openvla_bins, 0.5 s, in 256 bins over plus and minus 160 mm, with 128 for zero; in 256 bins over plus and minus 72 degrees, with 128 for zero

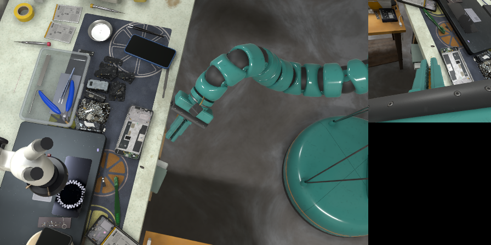R -34 36 1125, -58 73 37, -82 -49 -30, 6. Camera 1913, 1 -33 -94

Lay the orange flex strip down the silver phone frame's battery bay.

63 145 136 138 118 127 9
